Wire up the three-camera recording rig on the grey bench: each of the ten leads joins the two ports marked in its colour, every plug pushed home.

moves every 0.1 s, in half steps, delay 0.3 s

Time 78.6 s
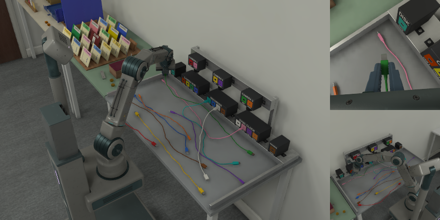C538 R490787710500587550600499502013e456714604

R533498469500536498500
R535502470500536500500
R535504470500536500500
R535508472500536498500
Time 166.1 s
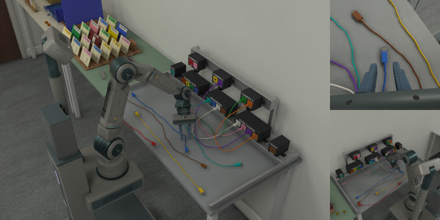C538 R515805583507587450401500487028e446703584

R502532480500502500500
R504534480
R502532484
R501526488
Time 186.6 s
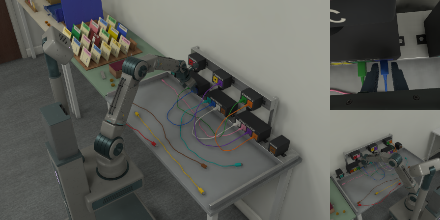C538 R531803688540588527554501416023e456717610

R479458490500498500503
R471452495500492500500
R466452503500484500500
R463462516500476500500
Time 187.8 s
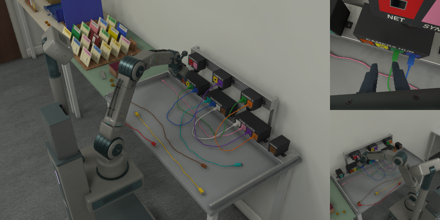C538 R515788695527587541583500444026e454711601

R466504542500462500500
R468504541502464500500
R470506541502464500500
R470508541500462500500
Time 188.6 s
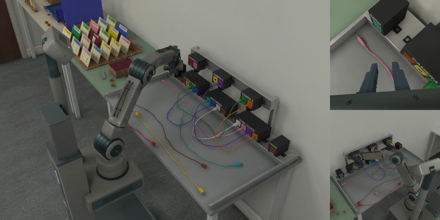C538 R501789712502587549600500495026e464718605

R472524537500462502500
R474528537500462500500
R473532535500464500500
R477538532502470500500
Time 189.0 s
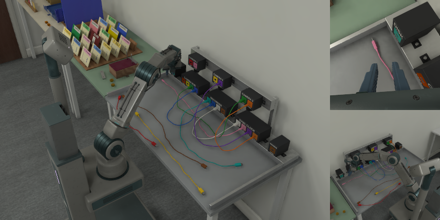C538 R495792720489587549598501521026e470725610

R481544530502476500500
R486540521500484500500
R491530513
R497516506
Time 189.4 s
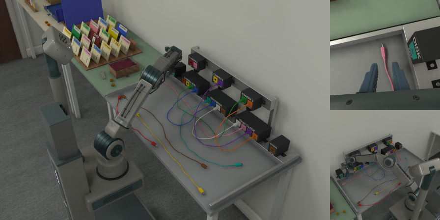C538 R491798727479587545591500542026e475735618

R498506502
R500502500
hold
hold
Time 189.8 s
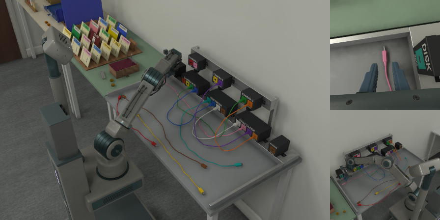C538 R489805730476587544587500548026e476741622

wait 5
R498508504
R495516511
R490530519500498500500
R486536523
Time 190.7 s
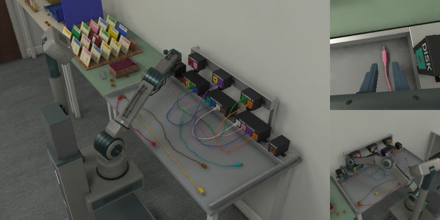C538 R489805730476587544588500548026e476741622

R488538521
R491530515
R495520507
R498514502
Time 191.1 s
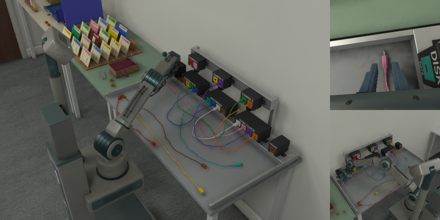C538 R487811733475587543587500549026e476744625

R500506502
hold
R500502500500500500475
hold
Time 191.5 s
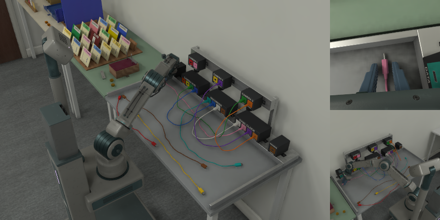C538 R486816736475587543587500549026e476747628

hold
hold
hold
hold
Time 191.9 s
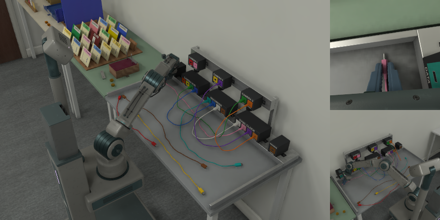C538 R486816736475587544587500549009e476747628

R500494500
R502486498500502500500
R503466494500508500500
R507448485500516500500
R508434479500524500500
R507430473500532500500
R507432469500536500500
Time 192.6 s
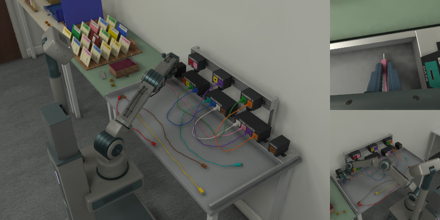C538 R486813735476587544588500547009e475745627

R509434465500538498500
R508438461500538500500
R510440459498538500500
R514442454498538500500
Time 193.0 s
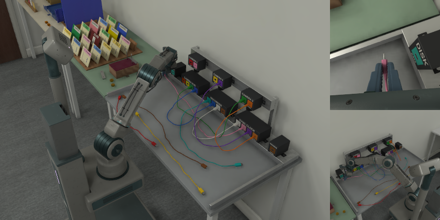C538 R487799730486586548596500527009e470732619

R516444454498538500500
R519446450500538500500
R521450452500538498500
R525452451500538498500
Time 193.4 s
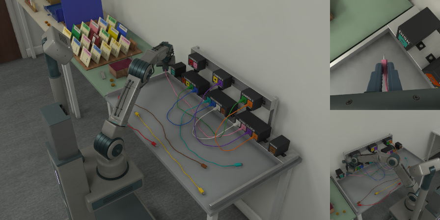C538 R490787722500587550600500500009e461720611

R527454451498538500500
R533458448498538500500
R535460450500538500500
R539462450500538498500
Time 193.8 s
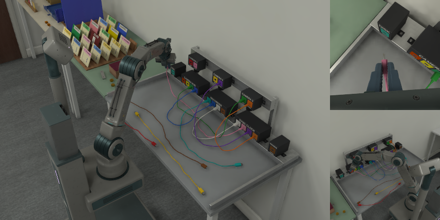C538 R494776712513587548596500473009e452712603

R543466451498538500500
R545470451498538500500
R550474453500538500500
R552478455500538498500
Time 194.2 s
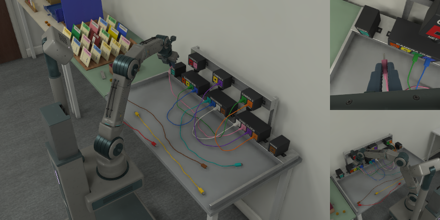C538 R501768701526587543585500448009e447708598

R554486460500536498500
R555496468500528500500
R552504475498520500500
R539506488500512500500
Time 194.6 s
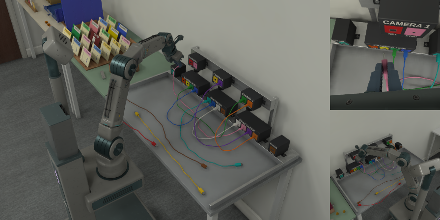C538 R511762691536587534568500427009e445707596

R524506498
R510504501
R504500502
hold
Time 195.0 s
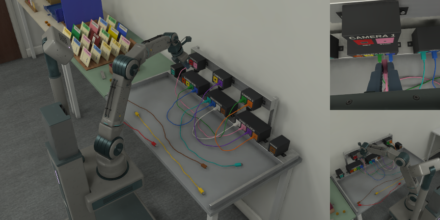C538 R521762686541587527555500417009e448708598

hold
hold
R504500502
R509500505
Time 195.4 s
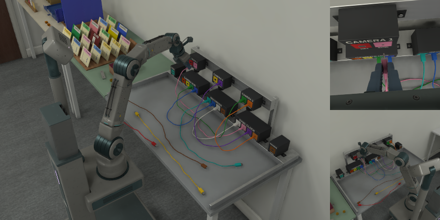C538 R523763687541587527555500417009e448709599

R511500507502502502500
R511500509
R513500507502502500500
R513500509
R515500509
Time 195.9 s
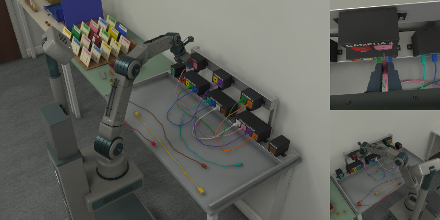C538 R524763688541587528555501416009e449710600

R515500511
R515502509
R517502508
R515502507
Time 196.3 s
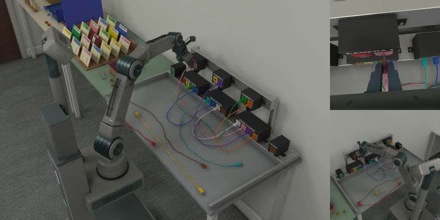C538 R527763689541587528554502416009e451711602

hold
hold
R519504510
R528506515
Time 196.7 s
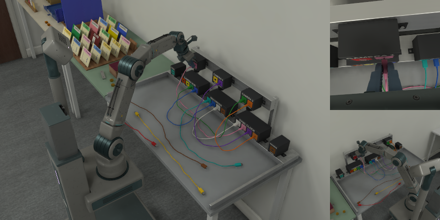C538 R528762690540587528554502416009e453713604

R525508514
R521506510
R513504505
R504502500
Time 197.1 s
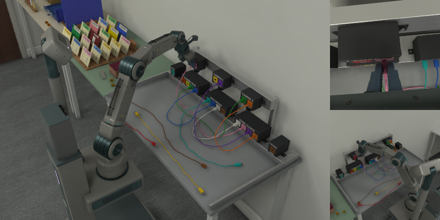C538 R529763691539588527554502416009e454714605

R504500498
R504500498
hold
R504500500
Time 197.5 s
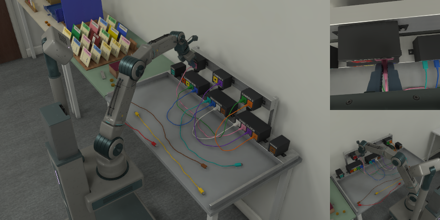C538 R529763691540587528554502416009e454713604

R504500500500502498511
hold
R502500500500500500500
hold
R498498500
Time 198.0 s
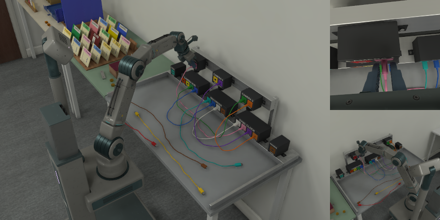C538 R529763691541587528554502416020e453713604

R496494498
R493484495
R487470487
R482458478500500500510
R479454456
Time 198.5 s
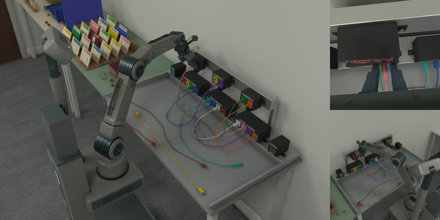C538 R529762691541587528554502416020e453713604

R485458433500502500500
R495472408500504500500
R503488393500506500500
R511498384500508500500
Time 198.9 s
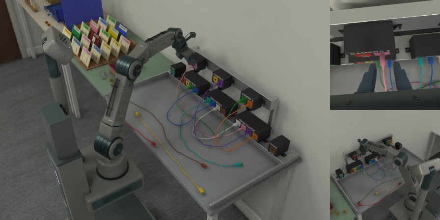C538 R526756687541587528554502416030e450709599

R514504384500512500500
R517510386498512500500
R519514386498512500500
R521516387498512500500
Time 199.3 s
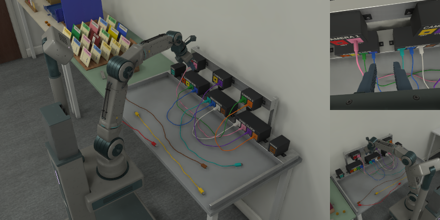C538 R526751665542587527551502414030e442703585

R523518387500512502500
R523522391500510502500
R525524391500510500500
R527528393498512500500
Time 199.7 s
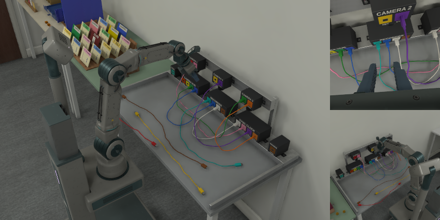C538 R529754644544587523544501410030e435700574

R527530393498512500500
R530532395498512500500
R532534394500512498500
R534538398500512500500
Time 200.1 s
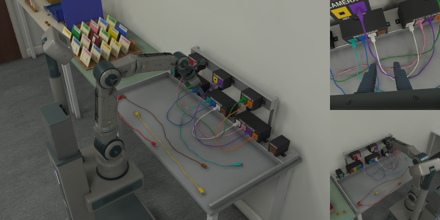C538 R535759619546587519536501407030e431699567

R536542398500510500500
R538544402498510500500
R539548404498512500500
R541552407500512500500
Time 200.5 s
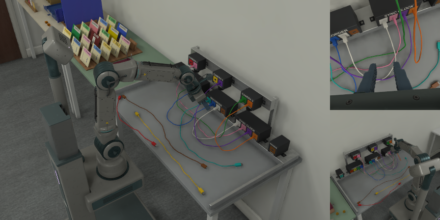C538 R541765600548587515529501404030e432699565

R543556409500512500500
R546560415498512498500
R546566421498512498500
R547570429500510500500
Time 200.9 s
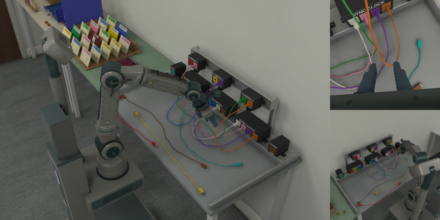C538 R551776577548587511521501402030e439700566

R550572435500508500500
R547570449500506500500
R538566462500506498500
R528550477
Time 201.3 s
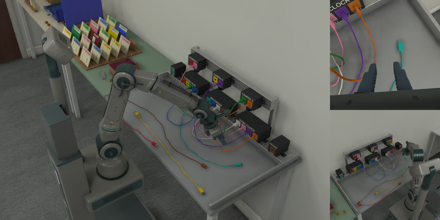C538 R560790560549587506513500401030e452703568

R519534486
R510518495
hold
hold
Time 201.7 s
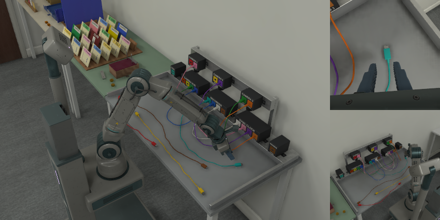C538 R569803552550587505509500400030e466708566

hold
hold
R506508501500498502500
R514518501500496502500
R522532502500494500500
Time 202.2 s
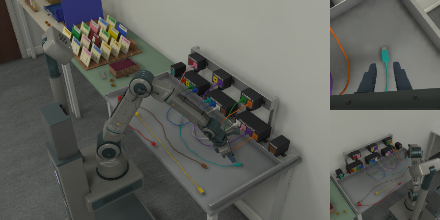C538 R570805551550586505509500400030e468709565

R526538501500492498500
R524538502
R516532500500498500500
R508522501
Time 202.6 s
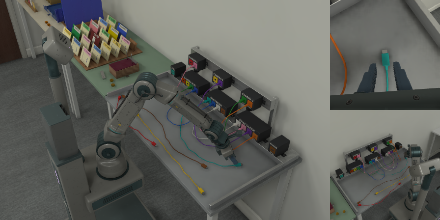C538 R573810551549587506512500401030e472711565

R504514500
R502506500
hold
hold
